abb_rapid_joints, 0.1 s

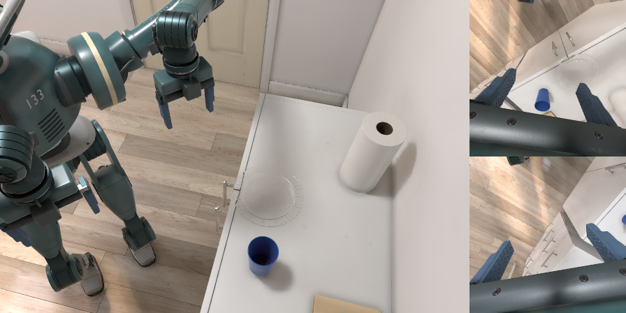R joints 128 8 -97 78 -53 97 -111, 416 18 1191, 0 0 -100, 0 100 0, 110. L joints 8 110 29 122 -55 102 -139, 292 335 1172, 10 -1 -99, 2 100 -1, 91. Torso joints 387. Camera 813 113 1818, -47 32 -82, 52 85 3
T_ROB_R: MoveAbsJ [127.7,8.3,-96.6,77.5,-53.4,97.2,-110.7], vmax, fine, tool0;
T_ROB_R: g_MoveTo 110.0;
T_ROB_L: MoveAbsJ [7.9,110.3,28.6,122.5,-55.1,102.2,-139.5], vmax, fine, tool0;
T_ROB_L: g_MoveTo 91.0;
Set_torso [386.7];

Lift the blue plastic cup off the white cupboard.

T_ROB_L: MoveAbsJ [7.0,102.6,24.1,121.4,-67.5,100.3,-144.8], vmax, fine, tool0;
